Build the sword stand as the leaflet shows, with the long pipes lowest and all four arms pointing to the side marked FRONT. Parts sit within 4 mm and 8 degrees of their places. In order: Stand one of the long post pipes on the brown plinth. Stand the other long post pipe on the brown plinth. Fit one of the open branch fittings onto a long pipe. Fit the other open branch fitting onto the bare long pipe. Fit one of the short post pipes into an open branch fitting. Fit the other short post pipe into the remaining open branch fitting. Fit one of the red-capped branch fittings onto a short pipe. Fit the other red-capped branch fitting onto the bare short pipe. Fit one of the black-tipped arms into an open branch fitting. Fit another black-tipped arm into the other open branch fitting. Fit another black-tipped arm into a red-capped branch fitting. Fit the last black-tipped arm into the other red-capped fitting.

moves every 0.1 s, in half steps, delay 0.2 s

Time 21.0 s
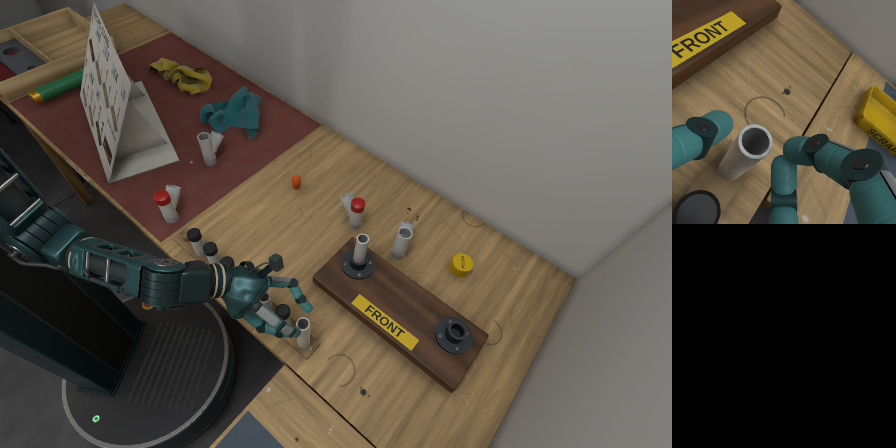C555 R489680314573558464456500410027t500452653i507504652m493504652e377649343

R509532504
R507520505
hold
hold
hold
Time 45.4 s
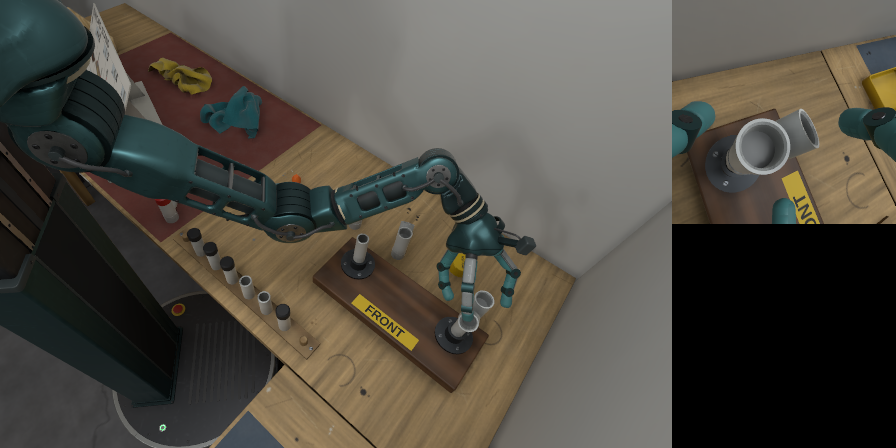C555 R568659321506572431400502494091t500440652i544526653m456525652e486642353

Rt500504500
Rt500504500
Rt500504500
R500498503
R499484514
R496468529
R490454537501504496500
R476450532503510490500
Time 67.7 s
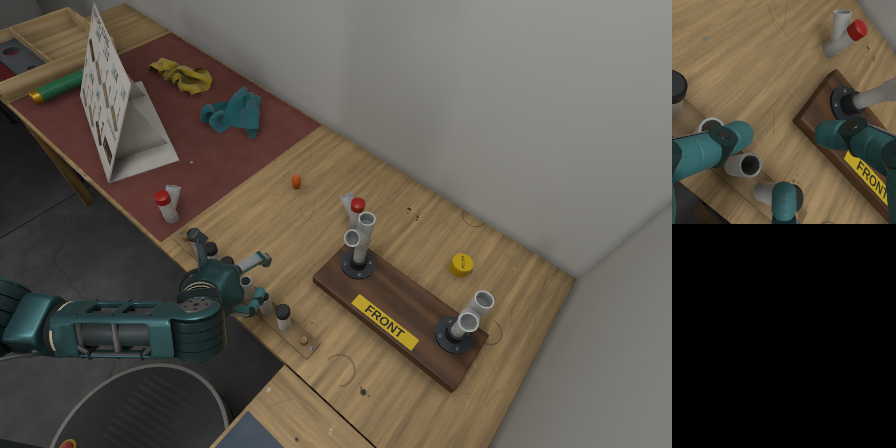C555 R466670336540568561589488455050t500467652i529517652m471517652e395623295

R504522514
R504508505502500501500
hold
R498498499500500500500
hold
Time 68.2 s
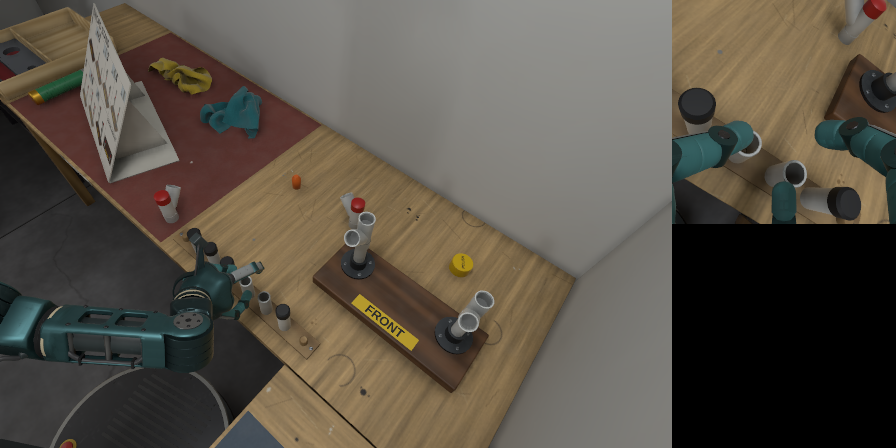C555 R463677338539568562585500447050t500467652i529517652m471517652e391624295

hold
Rt500485500i492496501m507496501
Ri493496502m507496502
Rt500488500i493496502m507496502
R500500500i493496501m507496501
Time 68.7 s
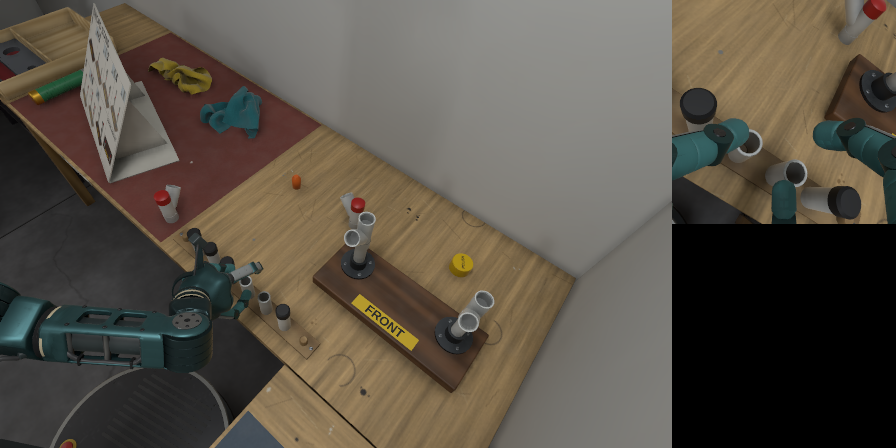C555 R463677338539568562585500447051t500459652i526515653m474515653e391624295

Ri491495500m508495500
Ri490494498m510494499
Ri489494497m510494498
Ri490494497m510494497
hold
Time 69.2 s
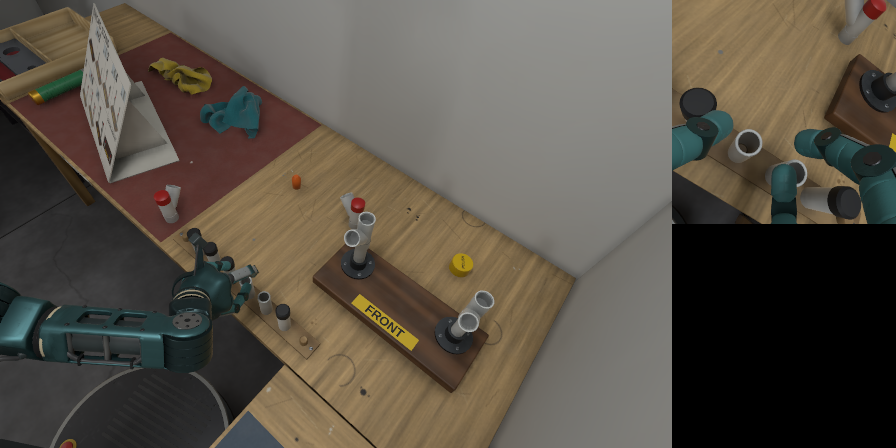C555 R463677338539568562585500447037t500452652i514508654m486508654e391624295

hold
hold
R504518505
R507538508
R508550511
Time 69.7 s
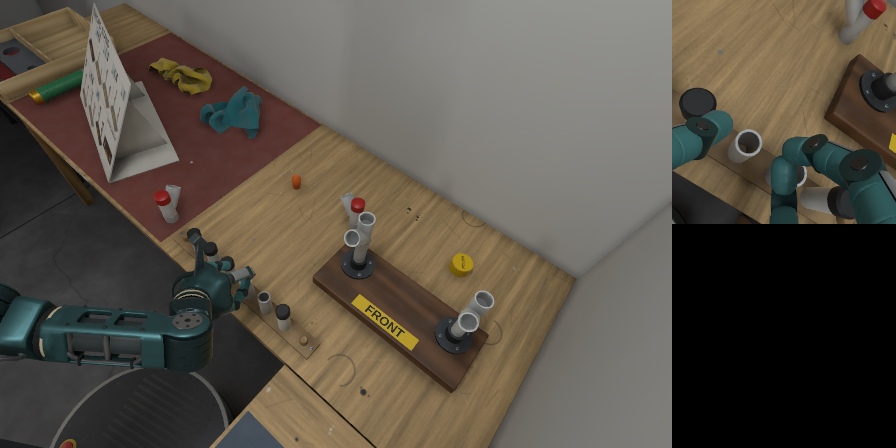C555 R463677338539568562585500447027t500452652i507504652m492504652e391624295

R506552510
R505550507
R502546505
R499538506
R495530509
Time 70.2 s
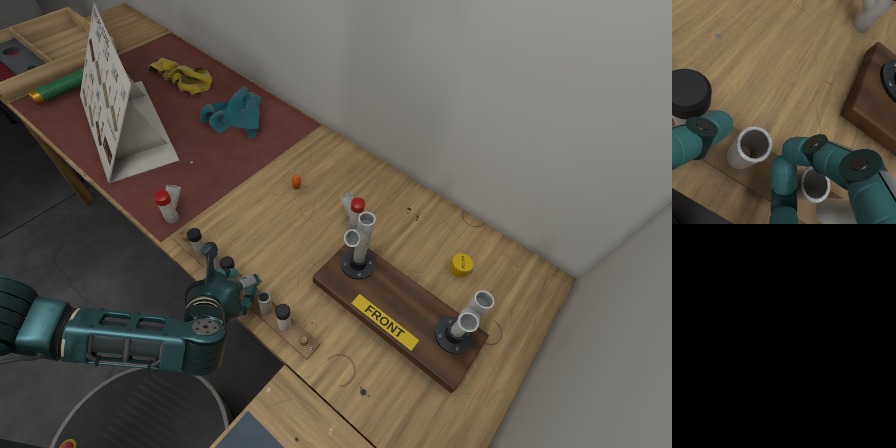C555 R465690340539568562585500447027t500452652i507504652m492504652e396623295

R497518505
hold
hold
hold
Rt500516501
Rt500515501
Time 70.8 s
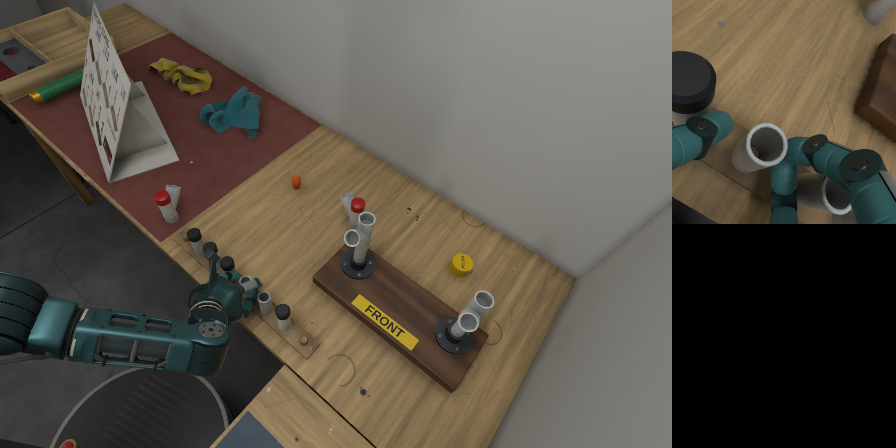C555 R464695342539568562585500447027t500452652i507504652m492504652e400622295

Rt500516500
Rt500517499
Rt500517498
Rt500519496i497498498m504498498
Rt500524492i495497496m506496496
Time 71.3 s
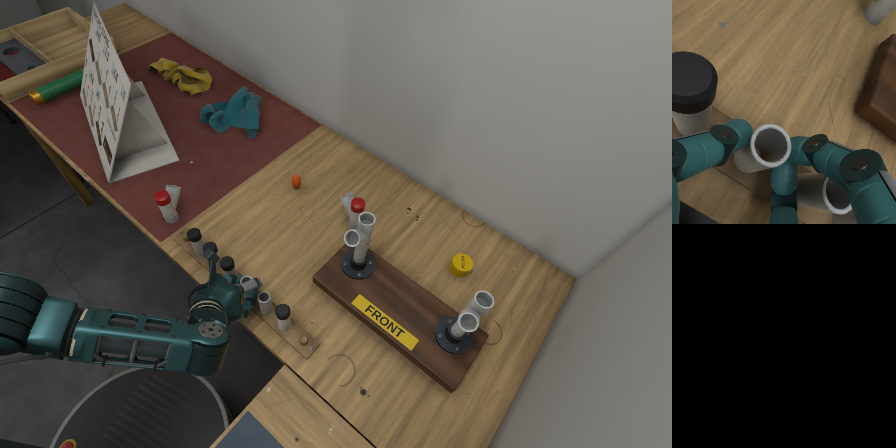C555 R464695342539568562585500447018t500466654i507504652m492505652e399622295

Rt500527490i493496495m508495495
Rt500527489i492495494m511494494
Ri491495494m513493493
Rt500527489i489494493m514492492
hold
R502496501
R502480501
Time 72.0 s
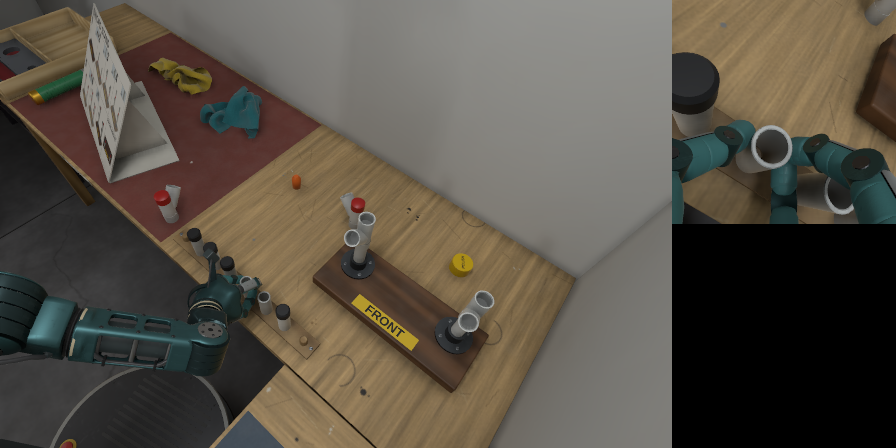C555 R464695342539568562585500447016t500468655i507504652m492504652e399622295

R503460499
R506440501
R515428506502504501500
R533416516504508502500t500515495i498499500m504498498
R556408522502512501500t500521491i496498499m506497497
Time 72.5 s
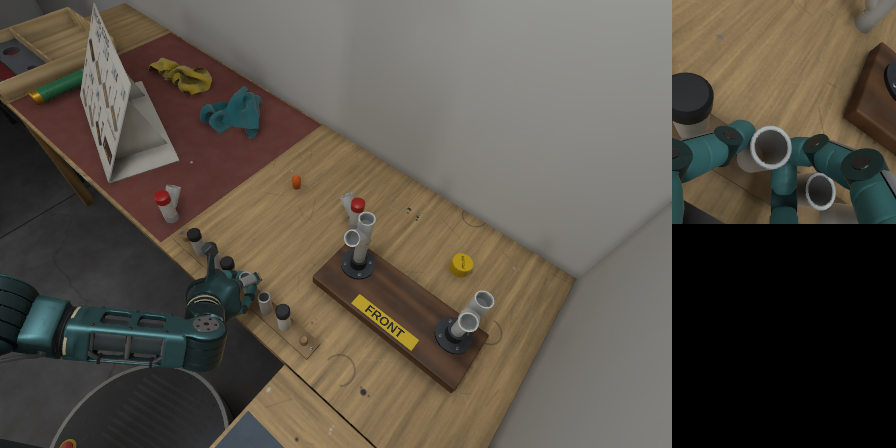C555 R464688342539568562585500447016t500468655i507504651m492504652e396623295

R577406526500514500500t500526490i495497499m508496496
R585410528498516499500t500527489i493496497m510494494
R590412527496518498500t500527488i491495495m512493492
R592414528496520498500i489494493m514492491
R592416528498524499500
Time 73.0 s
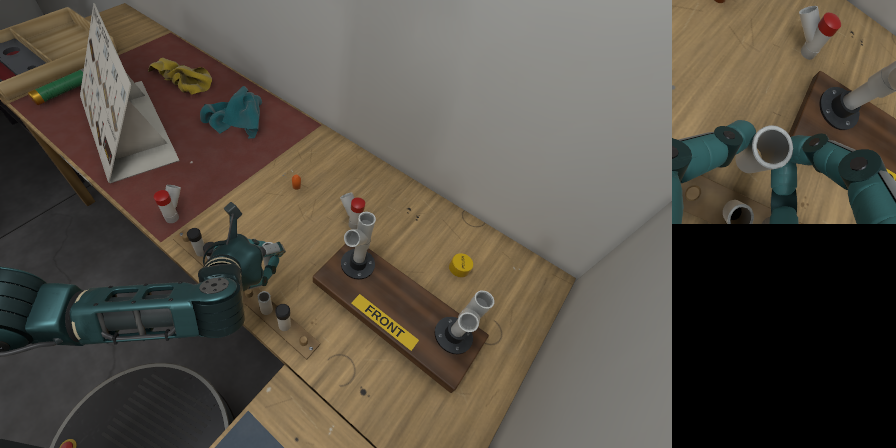C555 R479665347545569557579501438017t500468655i508504653m492505653e402622297

R592418528500526500500
R594420529501528498500
R596424529503532499500
R596438529503534499500
R592456528503532499500
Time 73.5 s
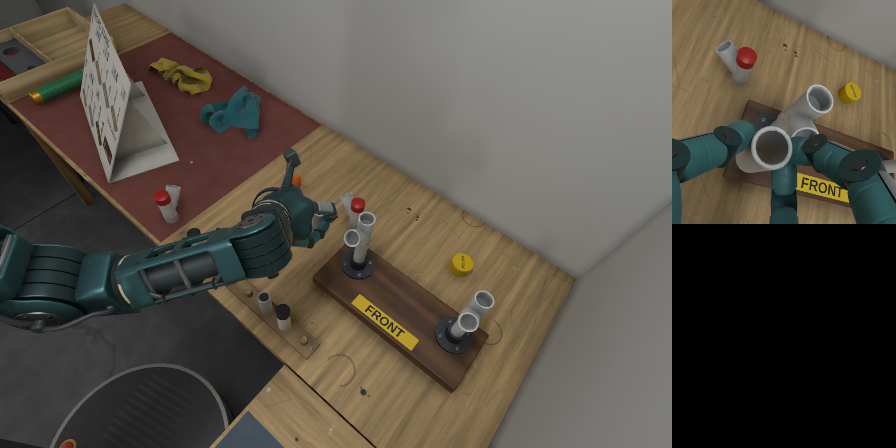C555 R504643354556569545564499423016t500468654i507504652m492505652e419615302

R565492519502522496500
R534522509502512496500
R509528500
hold
R498502499
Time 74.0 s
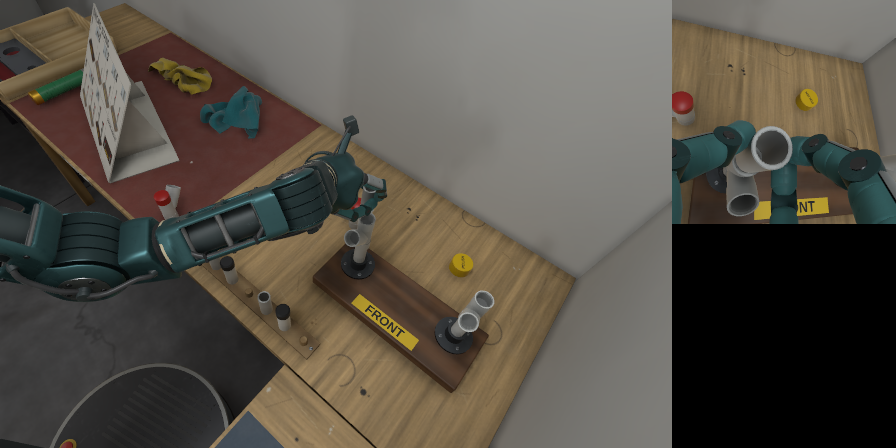C555 R523637359565568533545500411016t500468654i507504652m492505652e430607308

hold
R500502500
R502510501496500503500
R503518499495500504500
R502520501
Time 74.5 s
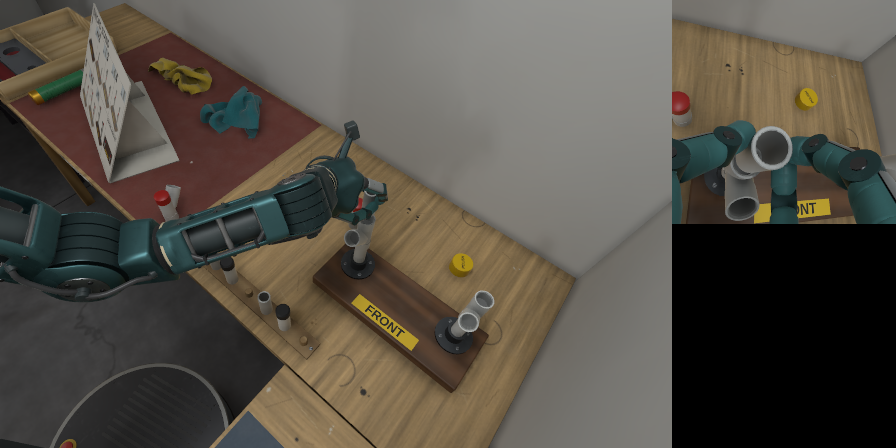C555 R523638359566568533544500410016t500468654i507504652m492505652e430608308

R502520501499500502500
R500520500
R500518500
hold
hold
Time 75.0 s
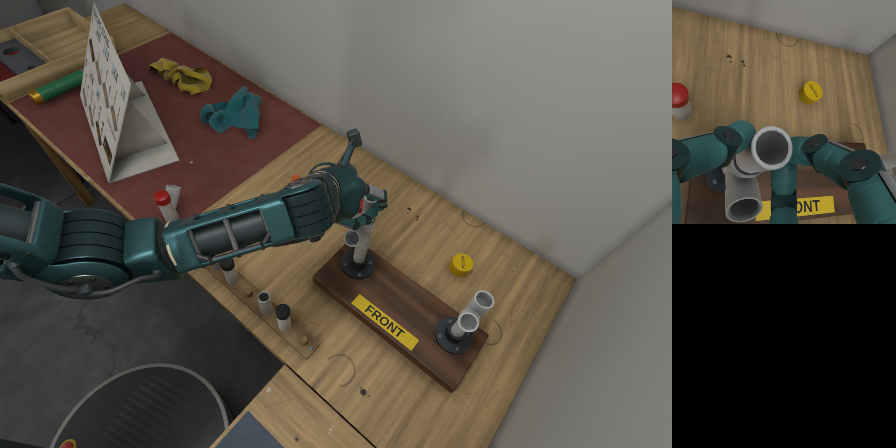C555 R524643359564570531544499410016t500468654i507504652m492505652e431607308

hold
R500508500
R500518500
R500524500
R500522500
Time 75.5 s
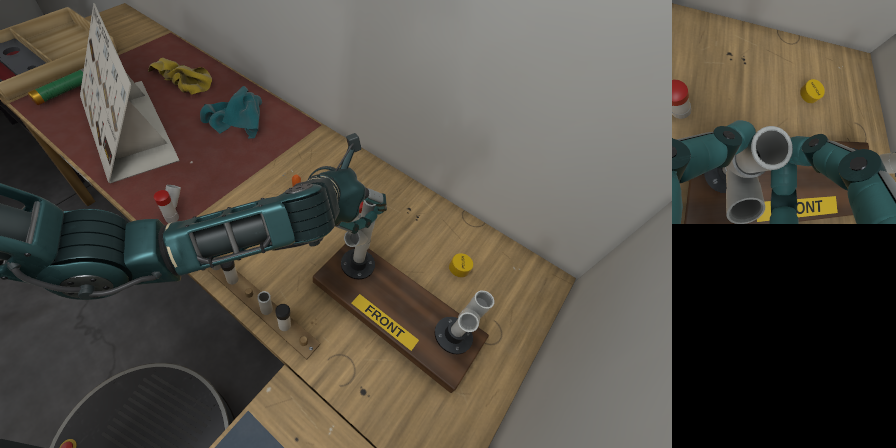C555 R524645359564570531544500410016t500468654i507504652m492505652e431607308

hold
R498504499
hold
hold
Rt500507498i499499499m502499499
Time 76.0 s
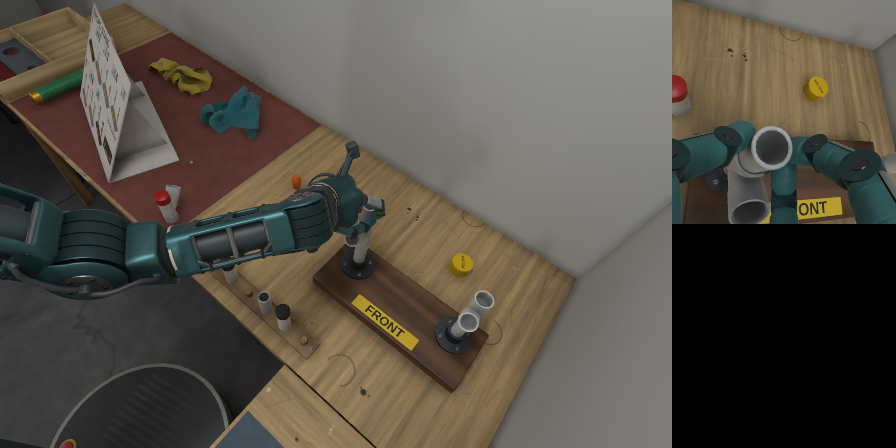C555 R524649359564570531544500410016t500468654i507504652m492505652e431607308

Rt500502500m501500500
Rt500500499i501500500m499500500
Rt500500499m499501500
Rt500500499i501501500m498501500
Rt500499500i502501500m497501500
Rt500497500i507504500m493504500
Rt500492499i516509500m482511500
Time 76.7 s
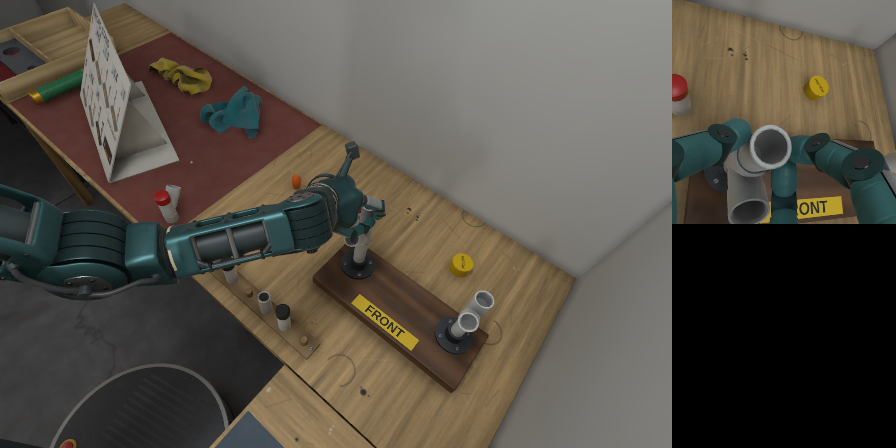C555 R524649359564570531544500410021t500465654i509505653m491505652e431607308

Rt500489498i521512500m479512500
Rt500487499i522513500m479512500
Rt500490499i517510500m485509500
Rt500495500
R500496500t500501500
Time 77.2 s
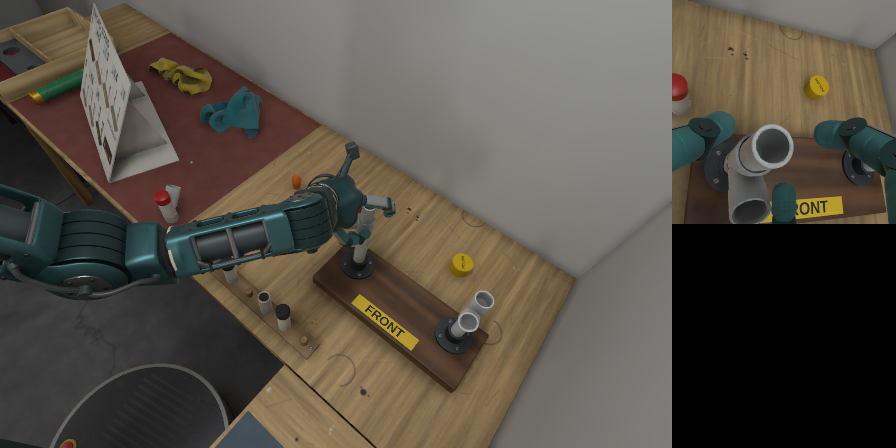C555 R524649359564570531544500410065t500451653i531518653m468519652e431607308

R489486494t500503500
R474472488t500504500
R460464481t500504500
R447466476500502500500t500504500
R428488465500504500500t500503500
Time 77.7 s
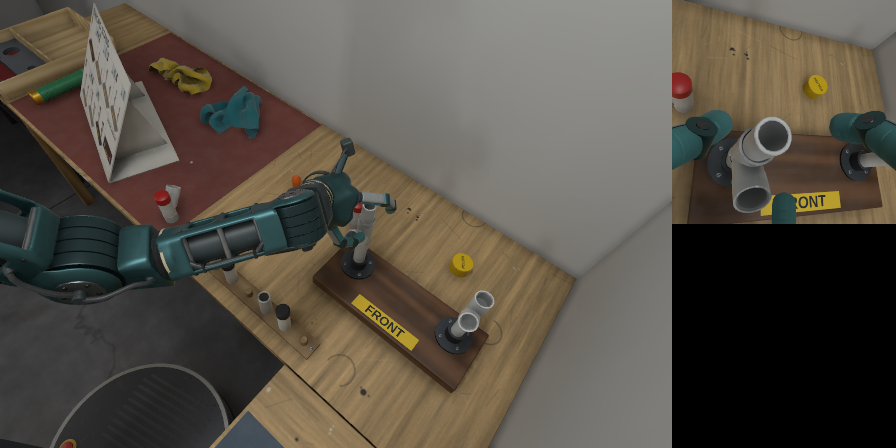C555 R520645358564570531544499410075t500452653i538522653m462522652e428609307

R409514455500508500500
R397538451500510500500
R394552451500512500500
R397560451500512500500
R398564449500514500500
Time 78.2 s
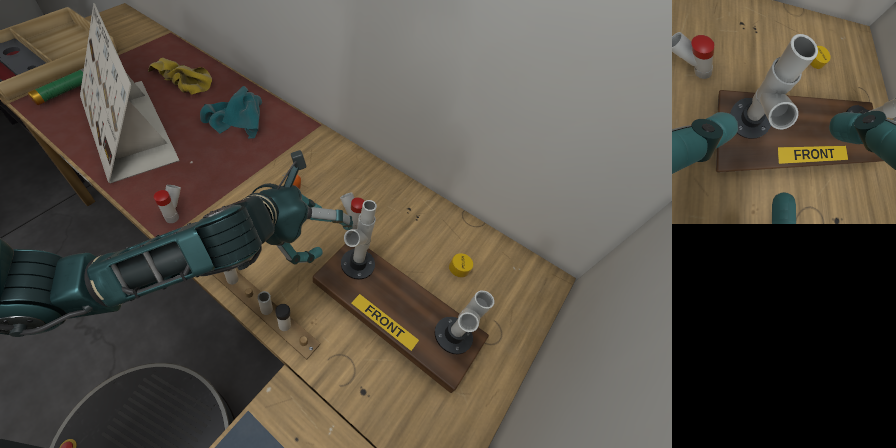C555 R499647347566570528539500408072t500455653i538522653m462522652e408620301

R402566451499514502500
R403568452499516502500
R413574455498518499500
R428576461499518497500
R463566475500514496500
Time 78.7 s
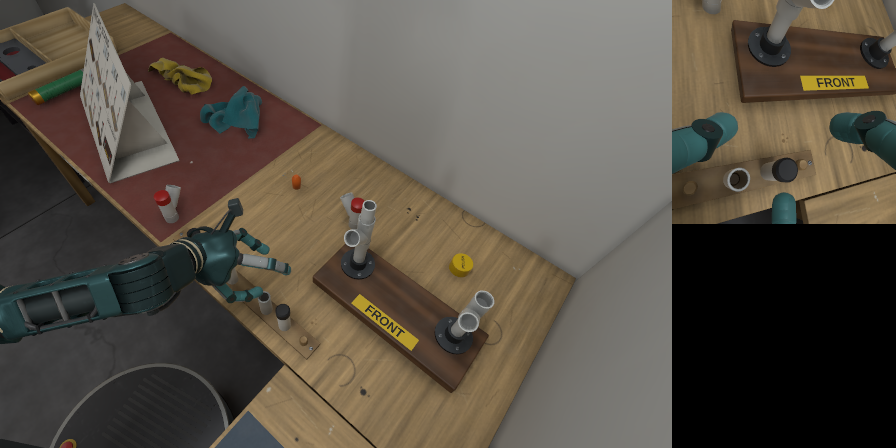C555 R473664334568571519527500404072t500455653i538522653m462522652e377624294

R499548490502510496500
R512526500501506498500
hold
hold
hold
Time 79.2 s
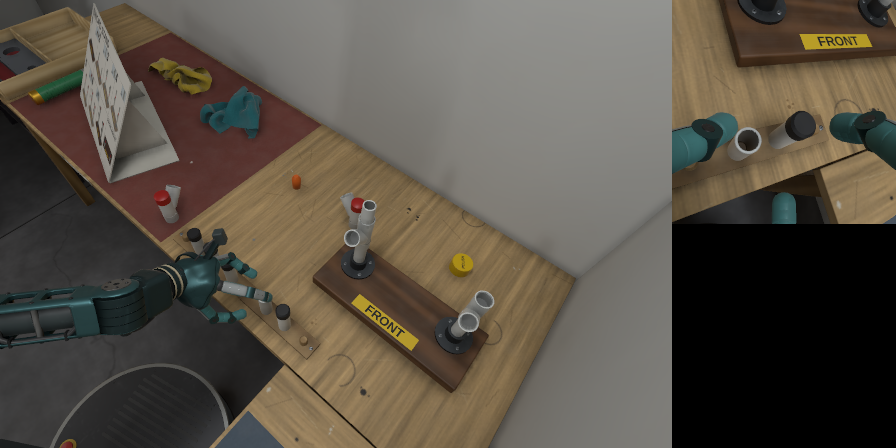C555 R468676329572569512517499401072t500455653i538522653m462522652e366623292

hold
hold
Rt500496500i491495502m508495502
Ri493496503m507496503
Rt500497500i493496503m507496503
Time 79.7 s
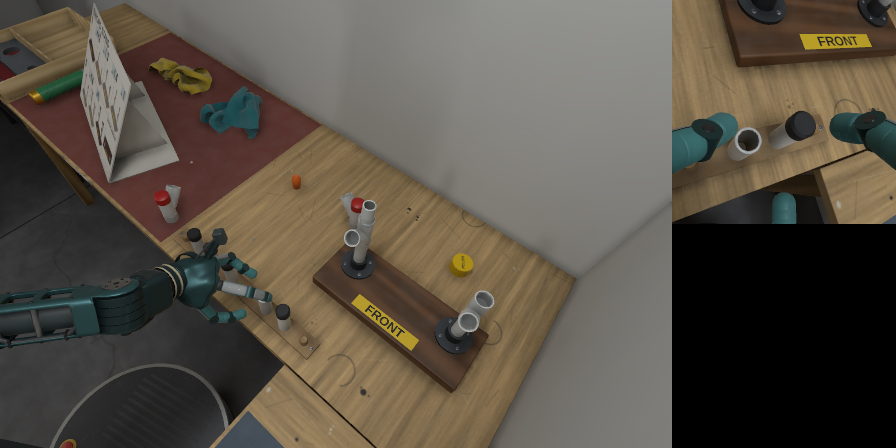C555 R468676329572569512517499402072t500455653i538522653m462522652e366623292

Ri493496502m507496502
Ri491495501m509495501
Ri490494500m510494500
Ri488493498m511494499
Ri488493497m512493498
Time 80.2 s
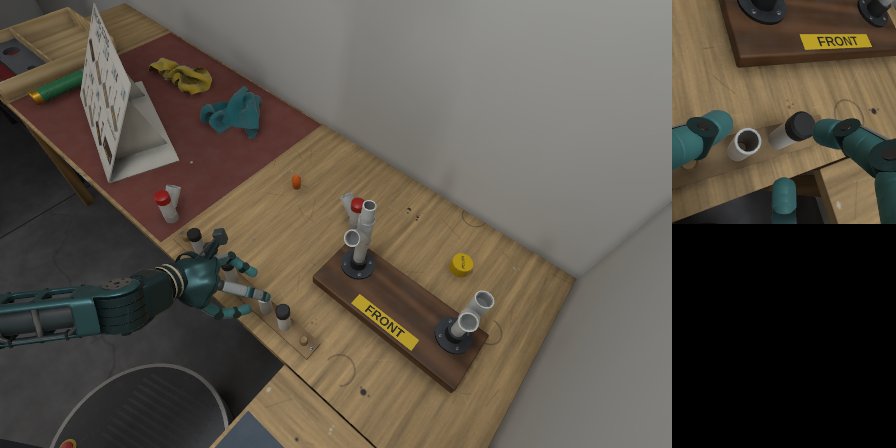C555 R468676329572569512517499402056t500452653i526515656m473515656e366623292

Ri488493497m512493497
Ri488493496m512493496
Rm509495497
hold
R503504499
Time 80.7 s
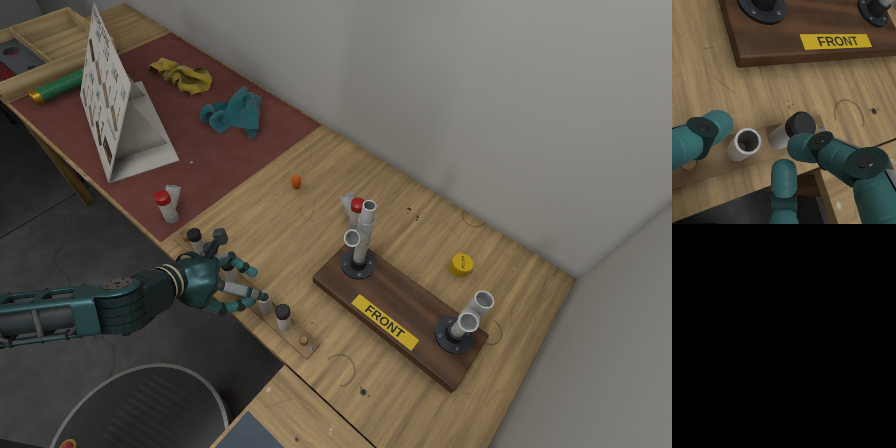C555 R468676329572569512517499402029t500452653i509505652m491505653e366623292

R506520501
R512536502501500498500
R514550503
R512554502
R511552501
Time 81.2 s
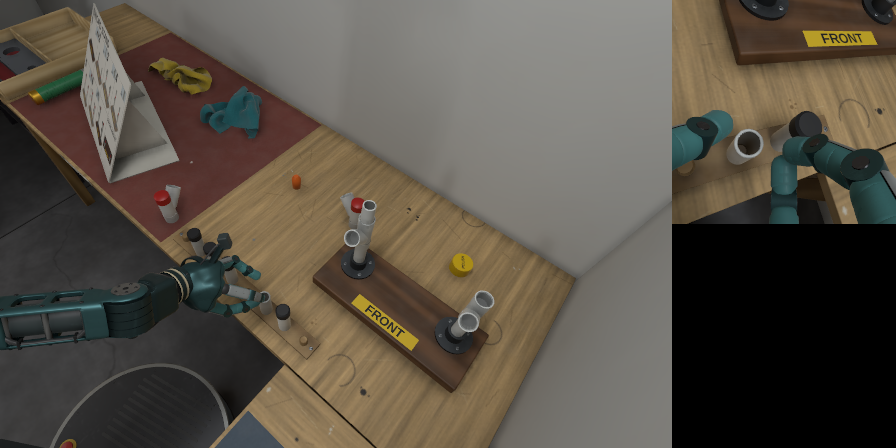C555 R469680330572568512517500402027t500452653i507504652m493504652e368624292

R506546501502500501500
R504538505
R502532508
R502520508
hold
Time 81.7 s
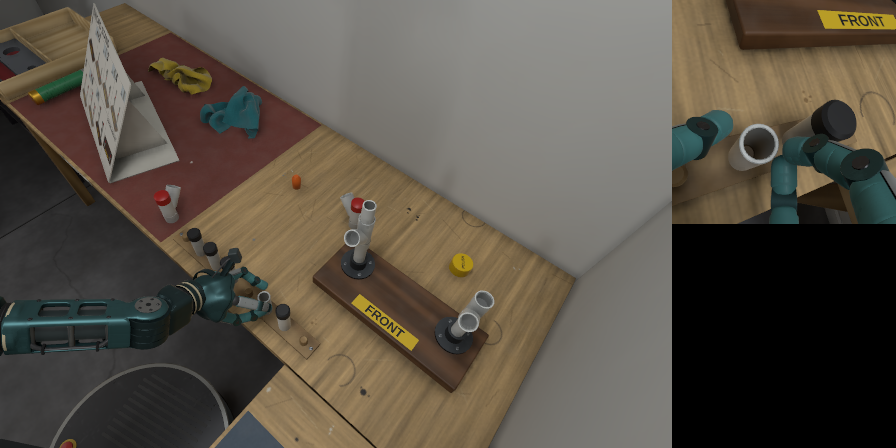C555 R472693331572568513517500401027t500452653i507504652m493504652e375624294

hold
hold
Rt500517500
Rt500516501
Rt500516500
Rt500516499
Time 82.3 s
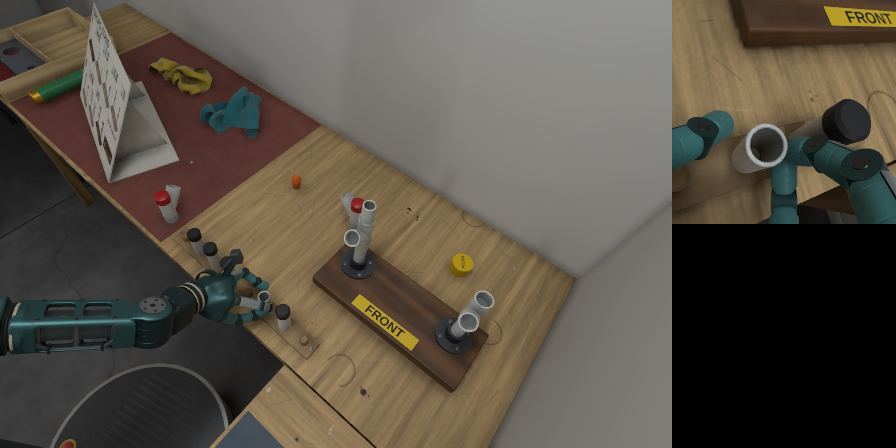C555 R472695331572568513517500401024t500455653i507504652m493504652e376624294

Rt500518498m503498499
Rt500519496i497498499m505497497
Rt500524493i495497498m507496496
Rt500527490i493496497m510494494
Rt500527489i492495495m511493492
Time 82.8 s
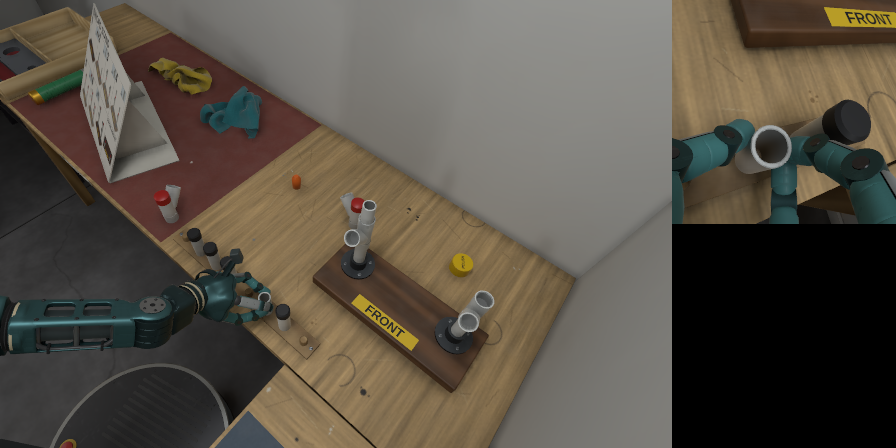C555 R472695332572568513517501402017t500468656i507504652m492505653e376624294

Rt500527489i490494494m513493492
hold
hold
R501480498498500499500
R501456498500500500500
R502434496507506504500
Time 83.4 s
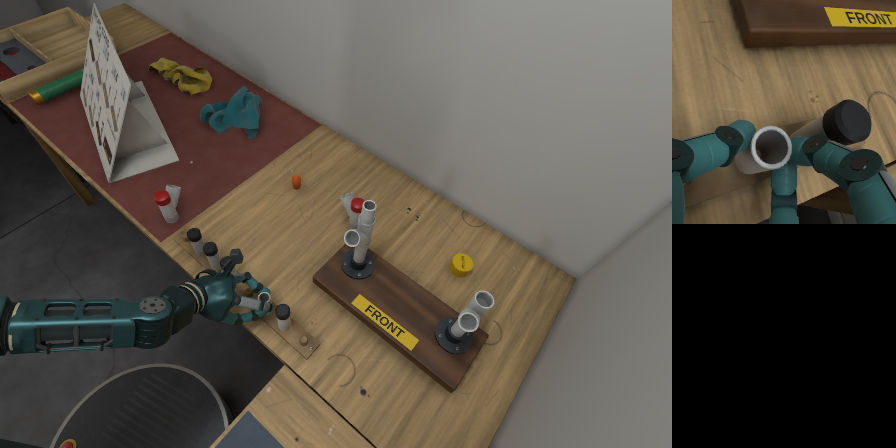C555 R472695332572568513517501402016t500468655i507504652m492505652e376624294

R505422491518516510500
R517408477532530517500
R533400461540542522500
R552406442531546519500
R564420428513542509500
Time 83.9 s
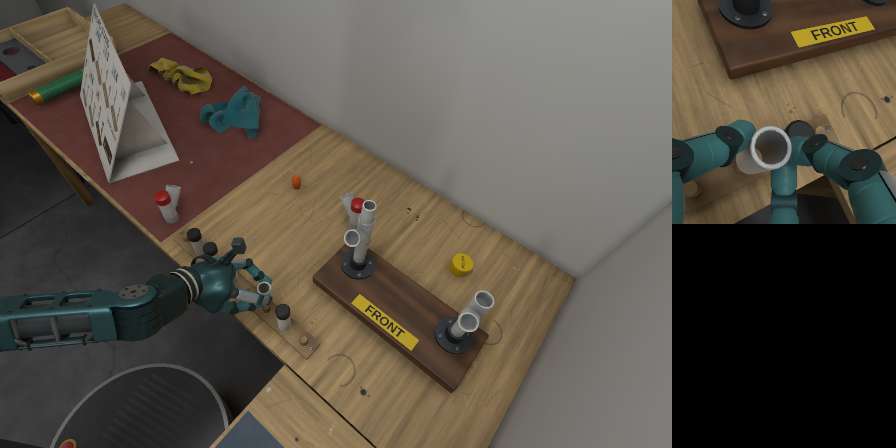C555 R474675328568572514502517401016t500469655i507504652m492505652e371624293

R575432418496536503500
R577440414487532500500
R580444412482532499500
R580446412480534498500
R580446412478534499500
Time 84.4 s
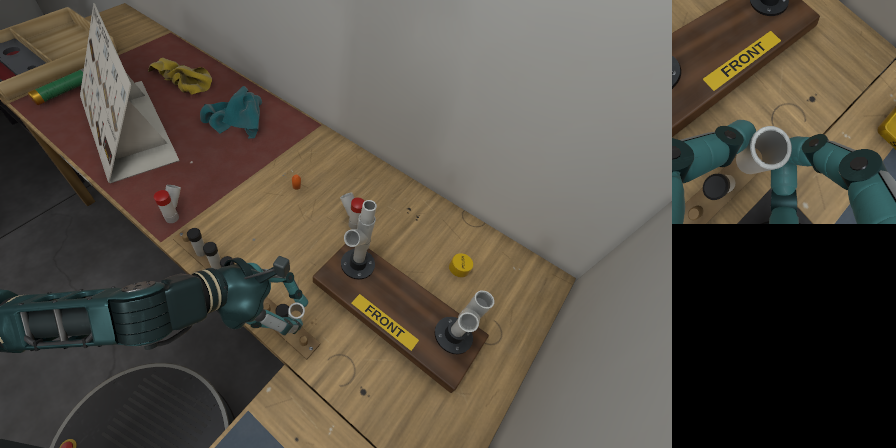C555 R491656308565575494468521407016t500469655i507504652m492505652e381624295

R579446413478534499500
R576448416480534498500
R571454420480532498500
R555462437485524499500
R537472457489516499500
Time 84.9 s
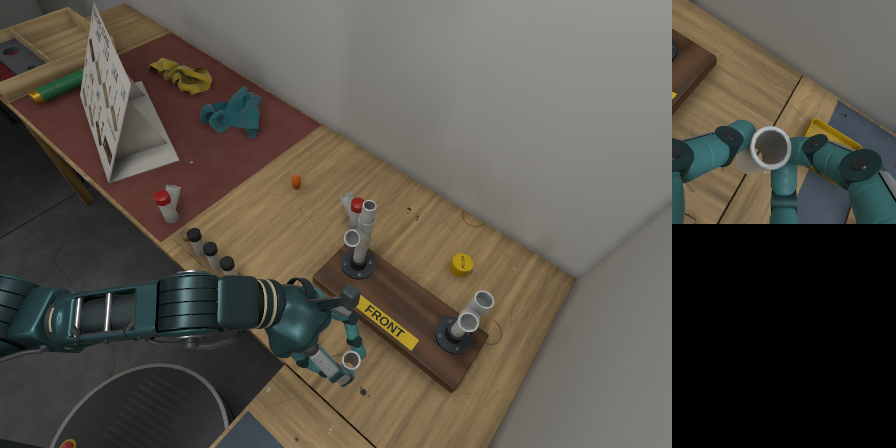C555 R512643284559571462442506419016t500469655i507504652m492505652e402622294

R519486478494510499500
hold
hold
hold
hold
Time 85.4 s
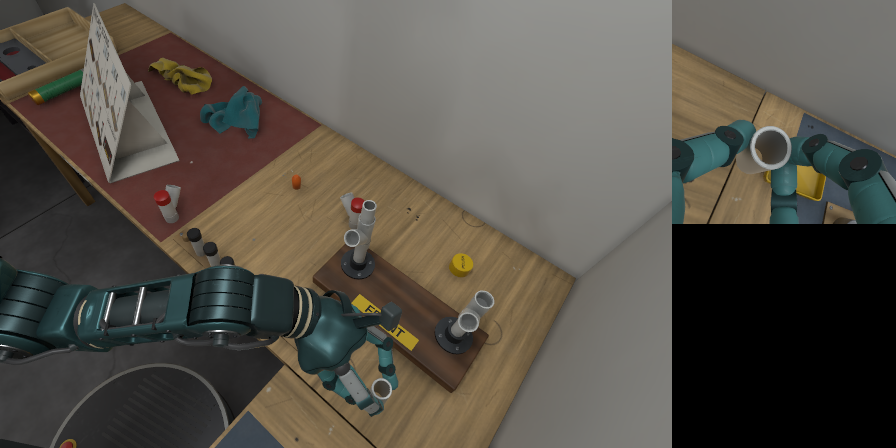C555 R519638276555568451433501426016t500469655i507504652m492505652e412618294

hold
B502500499
B509500496
B519500492
B530500487
B540499483
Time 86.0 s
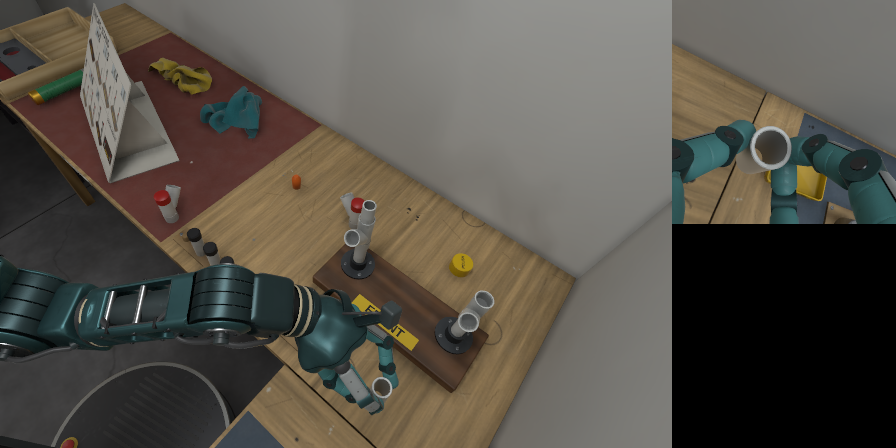C555 R519638277555568451433501426016t500469655i507504652m492505652e412618295

B548499479
R503502504 B556499477
B562499475
B567498472
R502500501 B569498470
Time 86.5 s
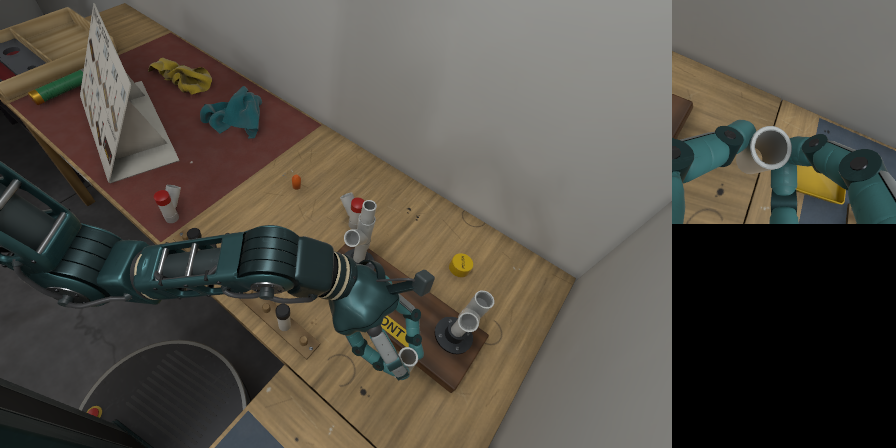C555 R530638288551568448428501430016t500469655i507504652m492505652e423618311

B572498471
B572498472
B571498471
B567498472
B563498475
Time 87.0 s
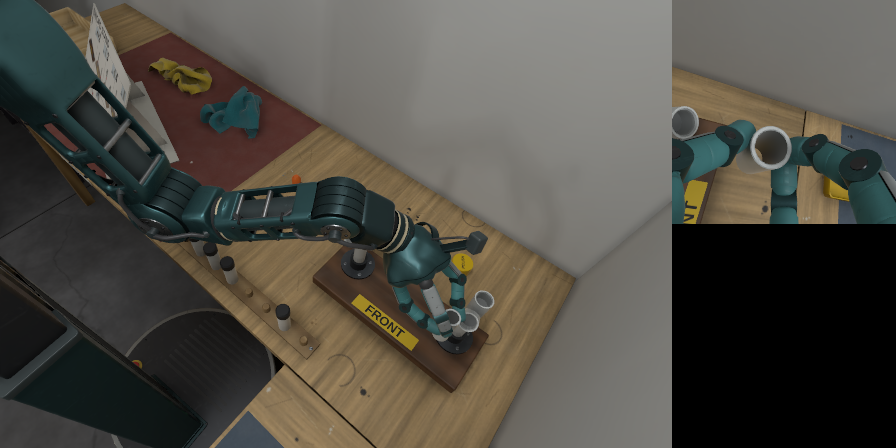C555 R548638303545568442421501439016t500469655i507504652m492505652e444618337

B557499478
B550499481
B541499483
R498498500 B532499486
B522499492
